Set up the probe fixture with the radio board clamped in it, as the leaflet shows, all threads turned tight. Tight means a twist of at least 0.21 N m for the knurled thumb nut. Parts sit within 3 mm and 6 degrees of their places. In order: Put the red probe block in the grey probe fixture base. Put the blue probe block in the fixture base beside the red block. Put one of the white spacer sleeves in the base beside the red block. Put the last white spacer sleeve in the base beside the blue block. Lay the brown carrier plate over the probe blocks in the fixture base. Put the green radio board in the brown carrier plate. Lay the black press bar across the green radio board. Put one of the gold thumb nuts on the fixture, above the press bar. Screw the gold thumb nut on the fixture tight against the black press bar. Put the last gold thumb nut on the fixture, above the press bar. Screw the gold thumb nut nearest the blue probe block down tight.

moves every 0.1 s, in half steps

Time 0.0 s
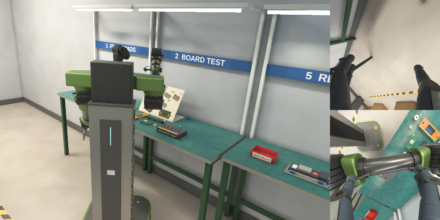C518 R488598675500600500502500600126t500425646i512574647m488574647e488622722 L327747784485588545494545411126t500575645i512426647m488426647e361681691

R501500498 L501498498t500499500i500501500m500501500
L488500487t500491500i500509500m500509500
L467506472497502501500t500488500i500512500m500512500
L440512450496504503500t500489500i500511500m500511500
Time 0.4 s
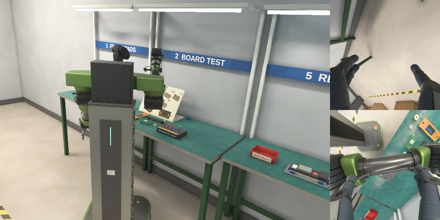C518 R488598675500600500502500600126t500425646i512574647m488574647e488622722 L324747781485588545494544411112t500565646i512436647m488436647e360681690

L418518427494506504500t500489500i500511500m500511500
L402522406491506504500t500489500i500511500m500511500
L394524391490508506500t500489500i500511500m500511500
L395524378488508505500t500489500i500511500m500511500
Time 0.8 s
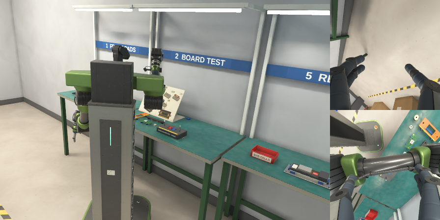C518 R488598675500600500502500600126t500425646i512574647m488574647e488622722 L307751766484590541489540409087t500553646i512449647m488449647e356686682

L400522369487508504500t500489500i500511500m500511500
L408520362485506504500t500489500i500511500m500511500
L416520359485506504500t500489500i500511500m500511500
L426520353486504502500t500489500i500512500m500512500
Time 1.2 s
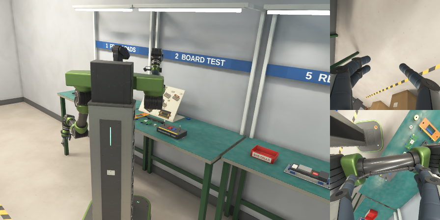C518 R488598675500600500502500600126t500425646i512574647m488574647e488622722 L293755745484592535485533407064t500541646i512460647m488460647e352692670

L434518351484504501500t500489500i500512500m500512500
L444514344482504500500t500492498i500506499m500506499
L452512342480504499500t500496500i500503500m500503500
L463510338481504497500t500493499i500505499m500505499
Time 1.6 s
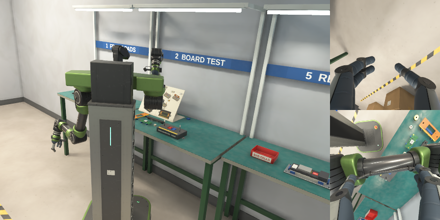C518 R488598675500600500502500600126t500425646i512574647m488574647e488622722 L282758716486596525482523404043t500530645i512470647m488470647e353697658

L472508338482504496500t500486497i500511498m500511498
L481504336480502495500t500496499i500503499m500503499
L491502335481502493500t500505501i500498501m500498501
L504500336479502492500
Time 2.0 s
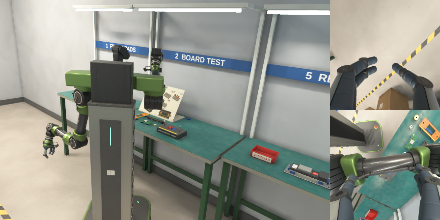C518 R488598675500600500502500600126t500425646i512574647m488574647e488622722 L279759688490598515481513403035t500526645i512474646m488474646e357701647

L513498336480500490500
L521496347480500490500
L525494360483500489500i500499500m500499500
L529492385485500490500
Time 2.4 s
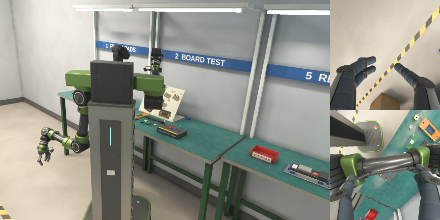C518 R488598675500600500502500600126t500425646i512574647m488574647e488622722 L282759662496600505481504402040t500530645i512472647m488472647e364704639

L527492406487498491500
L521494437
L511496465
L506498487498500499500
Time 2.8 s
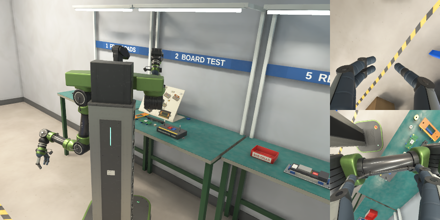C518 R488598675500600500502500600126t500425646i512574647m488574647e488622722 L285758652500600501482501402041t500530645i512472647m488472647e368704635

hold
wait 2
R502498496
R502494496 L500494500
R502488496e500488500 L501486498e497488501
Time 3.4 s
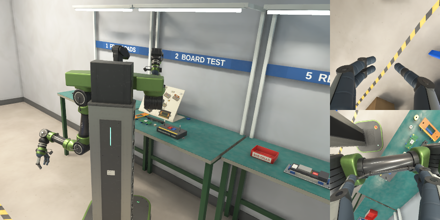C518 R488597675500600500502500600126t500425646i512574647m488574647e488622722 L286758652500600500482500402041t500530645i512472647m488472647e368704635

R502478496e500480500 L499476497e497478501
R502468496e500470500 L499468497e497466501
R502460496e500462500 L501460498e497458501
R501452498e500454500 L500450500e499452502
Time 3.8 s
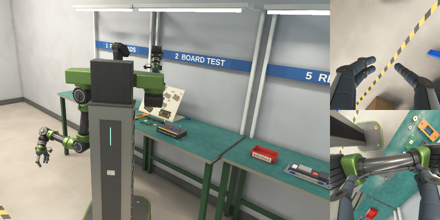C518 R488593674500600500502500600126t500425646i512574647m488574647e488617722 L285753652500600500482500402041t500530645i512472647m488472647e368700635

R503442499e500444500 L502440501e499448502
R503436499e502438501 L501436498e499446502
R504438497e502440501 L501438498e499446502
R502440496e500442500 L501440498e499446502
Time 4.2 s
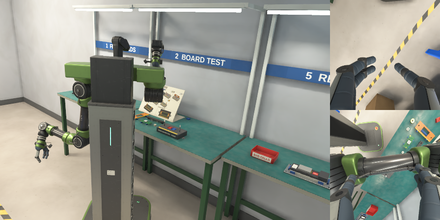C518 R488584675500600500502500600126t500425646i512574647m488574647e489607722 L285744652500600500482500402041t500530645i512472647m488472647e368691635

R502444496e500446500 L501442498e499446502
R501446498e500448500 L501444498e499446502
R501446498e500448500 L501444498e499446502
R501448498e500450500 L501448498e499446502
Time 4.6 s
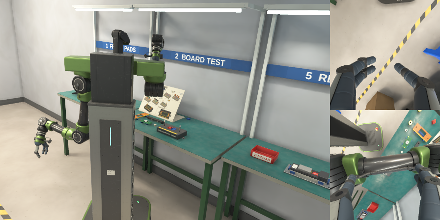C518 R488573675500600500502500600126t500425646i512574647m488574647e489598722 L285734652500600500482500402041t500530645i512472647m488472647e368682635

R502446496e500448500 L501446498e499446502
R502448496e500450500 L501448498e499446502
R502446496e500448500 L501444498e499446502
R502448496e500450500 L501446498e499446502
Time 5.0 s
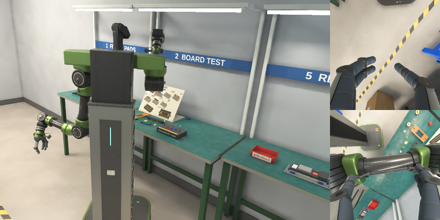C518 R488564675500600500502500600126t500425646i512574647m488574647e488589722 L285725652500600500482500402041t500530645i512472647m488472647e368673635

R501444498e500446500 L503444499e499446502
R501446498e500448500 L502446501e499446502
R503448499e500450500 L500446500e499446502
R504446497e502448501 L501444498e497446501
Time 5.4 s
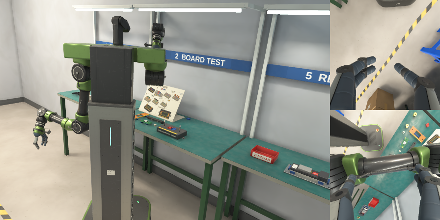C518 R488556675500600500502500600126t500425646i512574647m488574647e488580722 L285717652500600500482500402041t500530645i512472647m488472647e368664635

R504448497e502448501 L501444498e497446501
R502444496e500446500 L501444498e499446502
R502448496e500450500 L501446498e499446502
R502446496e500448500 L501446498e499446502
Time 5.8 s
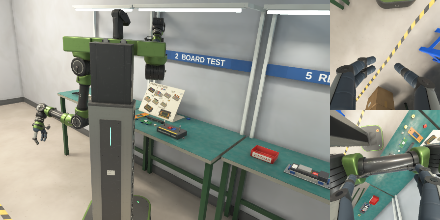C518 R488546675500600500502500600126t500425646i512574647m488574647e488570722 L285706652500600500482500402041t500530645i512472647m488472647e368654635

R502446496e500448500 L501444498e499446502
R502444496e500446500 L501444498e499446502
R502446496e500448500 L501446498e499446502
R502448496e500450500 L501448498e499446502
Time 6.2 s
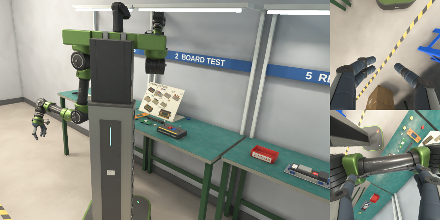C518 R488537675500600500502500600126t500425646i512574647m488574647e488561722 L285697652500600500482500402041t500530645i512472647m488472647e368645635

R501448498e500450500 L501446498e499446502
R501444498e500448500 L501444498e499446502
R501446498e500448500 L501444498e499446502
R504446497e500448500 L503444499e499446502
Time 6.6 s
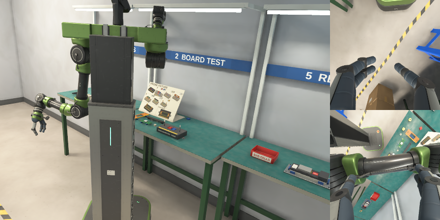C518 R488529675500600500502500600126t500425646i512574647m488574647e488552722 L285689652500600500482500402041t500530645i512472647m488472647e368636635

R504446497e502448501 L503444499e499446502
R504448497e503450499 L503448499e499446502
R502454496e501458498 L501454498e499446502
R502464496e501466498 L501464498e499452502
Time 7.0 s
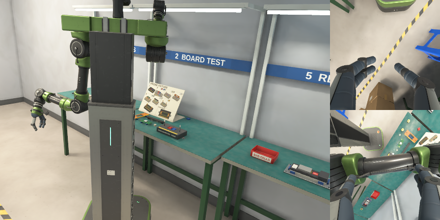C518 R488519675500600500502500600126t500425646i512574647m488574647e489544722 L285680652500600500482500402041t500530645i512472647m488472647e368627635

R502474496 L501474498e499464502
R502484496 L501484498
hold
hold
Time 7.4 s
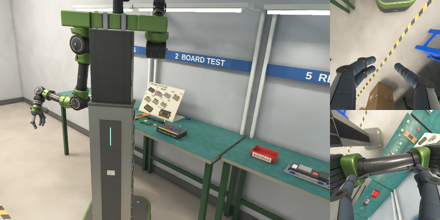C518 R488516675500600500502500600126t500425646i512574647m488574647e488540722 L285677652500600500482500402041t500530645i512472647m488472647e368622635

hold
hold
L502496496
B500499494
B500498483
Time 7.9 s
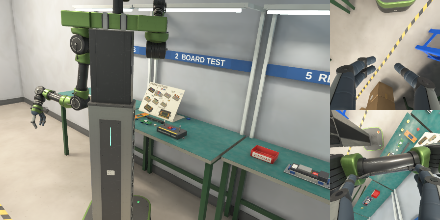C518 R489516674500600500503500600126t500425646i512574647m488574647e489540722 L286676654500600500481500402041t500530645i512472647m488472647e368623635

B500497471
B500496460
B499495450
B499495440
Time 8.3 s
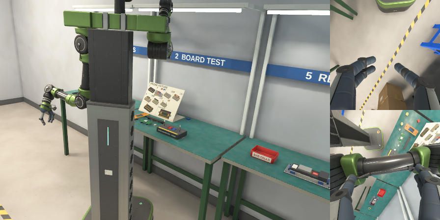C518 R497516668500600500514500599126t500425646i512574647m488574647e503540714 L293676669500600500470500405041t500530645i512472647m488472647e373623642

B499494433
B500493427
B500492423
B499492421
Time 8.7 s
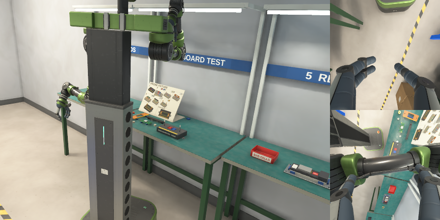C518 R512516650500600500537500593126t500425646i512574647m488574647e526540697 L315676701500600500448500414041t500530645i512472647m488472647e385623654

B499492421
L502498496500500500500 B499493423
B499493426
B499493432
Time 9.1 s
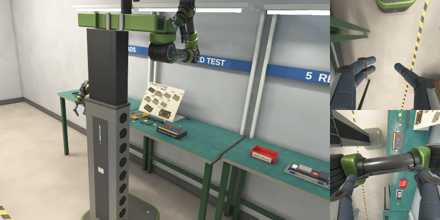C518 R522516633500600500555500584126t500425646i512574647m488574647e547540673 L338676722500600500432500426041t500530645i512472647m488472647e399623664

B500494439
B500495448
B500496458
B500497469
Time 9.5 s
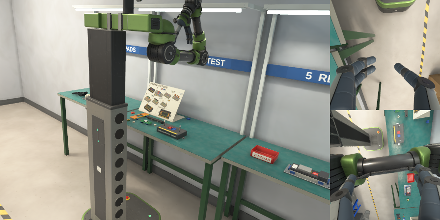C518 R527516619500600500568500574126t500425646i512574647m488574647e558540654 L360676735500600500421500438041t500530645i512472647m488472647e411623668

B500498481
B501500491
B507501489
B518502476
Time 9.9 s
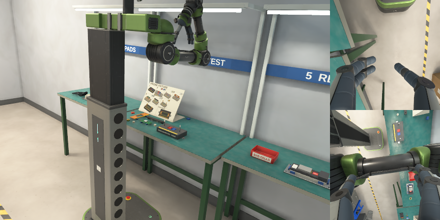C518 R528515614500600500571500570126t500425646i512574647m488574647e561540649 L368676740500600501418501443041t500530645i512472647m488472647e414623670

B531503459
B542504445
B548504437
B550504434
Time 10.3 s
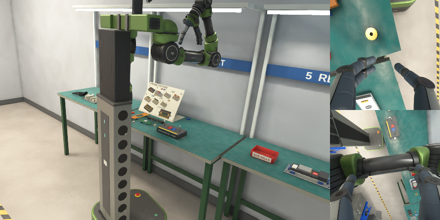C518 R541516615500600500582500557126t500425646i512574647m488574647e577540643 L403676765500600500410500457041t500530645i512472647m488472647e435623686

B548504436
B543504442
B534503454
B522502469
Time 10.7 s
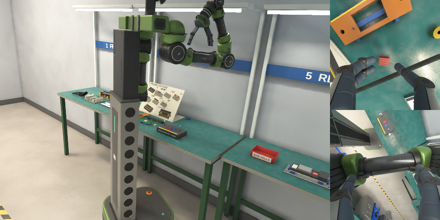C518 R554516612500600500590501544126t500425646i512574647m488574647e594540634 L441676782500600500404500471041t500530645i512472647m488472647e461623700

B509500486
hold
hold
hold
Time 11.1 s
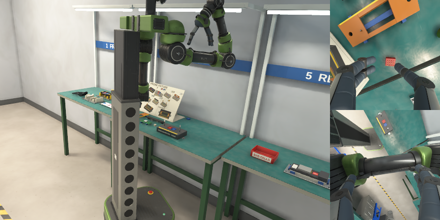C518 R553515611500600500591500543126t500425646i512574647m488574647e596539632 L443676783500600500404500473041t500530645i512472647m488472647e465623701

hold
hold
hold
hold
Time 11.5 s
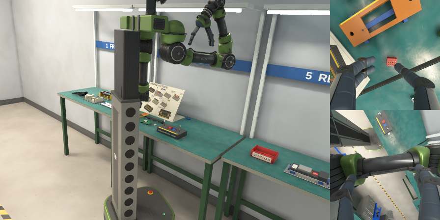C518 R554516612499600500590501543126t500425646i512574647m488574647e596540632 L443676783500600500404500473041t500530645i512472647m488472647e465623701

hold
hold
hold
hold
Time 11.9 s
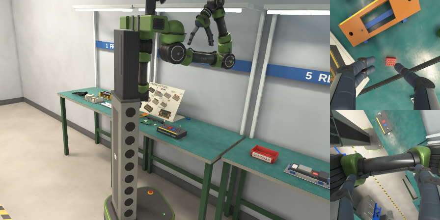C518 R553516611500600500590500543126t500425646i512574647m488574647e596540632 L443676783500600500404500473041t500530645i512472647m488472647e465623701

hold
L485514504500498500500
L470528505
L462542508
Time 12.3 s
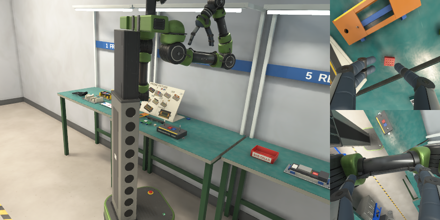C518 R554516611500600500590500543126t500425646i512574647m488574647e596540632 L440679784500600500404500472041t500530645i512472647m488472647e464622702

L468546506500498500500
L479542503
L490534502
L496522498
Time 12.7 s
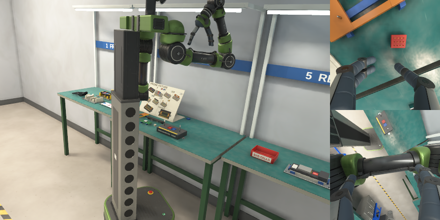C518 R553516612500600500591500543126t500425646i512574647m488574647e596540632 L437686785500600500404500471041t500530645i512472647m488472647e464622704

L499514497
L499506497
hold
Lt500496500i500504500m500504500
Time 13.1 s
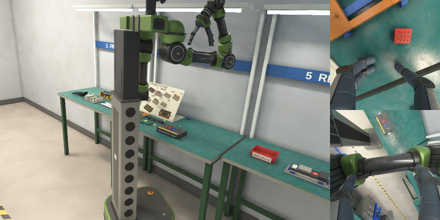C518 R553516611500600500591500543126t500425646i512574647m488574647e596540632 L437687785500600500404500471041t500530645i512472647m488472647e464622704

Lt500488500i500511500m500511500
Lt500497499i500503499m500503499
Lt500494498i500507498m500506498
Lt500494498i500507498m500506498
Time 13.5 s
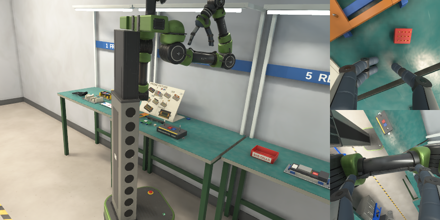C518 R553516611500600500591500543126t500425646i512574647m488574647e596540632 L437688785500600500404500471026t500522644i512478646m488478646e464622704

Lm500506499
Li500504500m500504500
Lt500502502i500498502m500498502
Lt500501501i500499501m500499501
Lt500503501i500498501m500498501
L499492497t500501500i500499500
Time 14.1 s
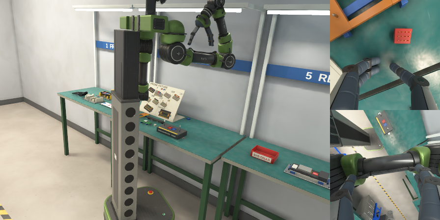C518 R553516611500600500590500543126t500425646i512574647m488574647e596540632 L437688785500600500404500471020t500519645i512482646m488482646e464622704

L499472497t500504500i500496500m500497500
L497448492t500508500i500492500m500493500
L496428473500496500500t500509500i500491500m500491500
L492424449500494500500
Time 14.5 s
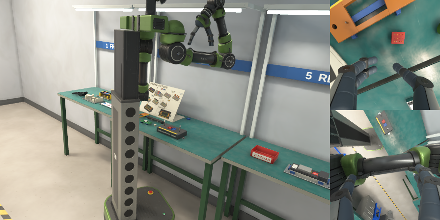C518 R553516612500600500590500543126t500425646i512574647m488574647e596540632 L437679782500600500405500470036t500527645i512474646m488474646e464622703

L489444423500490500500
L489474414500490500500
L491502424500490500500
L494516445
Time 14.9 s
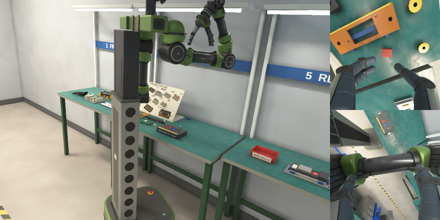C518 R553516611500600500590500543126t500425646i512574647m488574647e596540632 L435675770500600501406500465040t500529645i512472646m488472646e465623692

L495516470500496500500
hold
hold
hold
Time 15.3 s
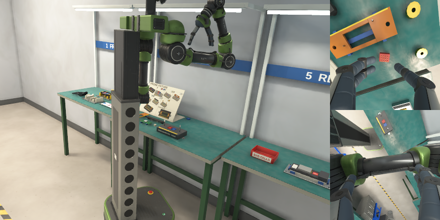C518 R553516611500600500591500543126t500425646i512574647m488574647e596540632 L435677767500600500407500464040t500529645i512472646m488472646e466623688

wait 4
L499498497
hold
hold
L497512496
L498528499
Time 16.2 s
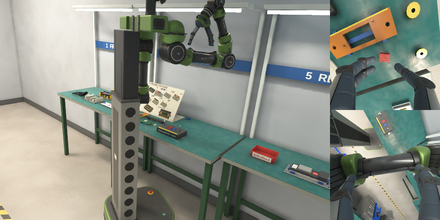C518 R553516611500600500590500543126t500425646i512574647m488574647e596540632 L435676767500600500407500464040t500529645i512472646m488472646e466623688

L498542499
L498546499498500499500
L499542497
L499534497
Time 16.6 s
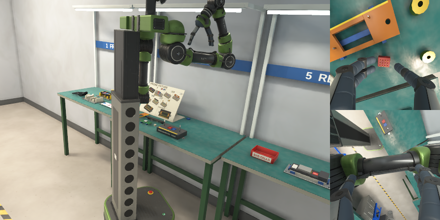C518 R553516611500600500591500543126t500425646i512574647m488574647e596540632 L435684767500600499407500464040t500529645i512472646m488472646e466623689

L499522497
L500514500
hold
hold
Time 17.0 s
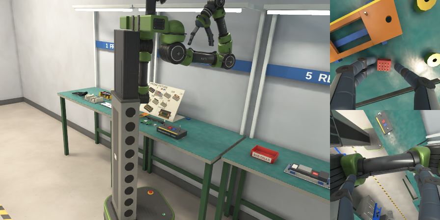C518 R553516611500600500591500543126t500425646i512574647m488574647e596540632 L435687767500600499407500464040t500529645i512472646m488472646e466623689

hold
Lt500497500i500504500m500504500
Lt500489500i500511500m500511500
Lt500498500i500502500m500502500
Lt500495499i500504499m500505499
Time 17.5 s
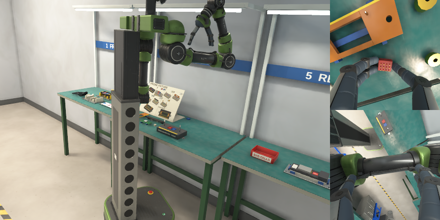C518 R553516611500600500590500543126t500425646i512574647m488574647e596540632 L435687767500600500407500464030t500524645i512477646m488477647e466623689

Lt500495499i500504499m500505499
Lt500494499i500505499
hold
Lt500495499i500504499m500505499
hold
Li500505499
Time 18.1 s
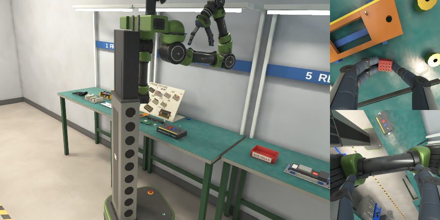C518 R553516611500600500590500543126t500425646i512574647m488574647e596540632 L435688767500600499407500464026t500522645i512479646m488479646e466623689

hold
hold
L498472499
L497444501
L498414499
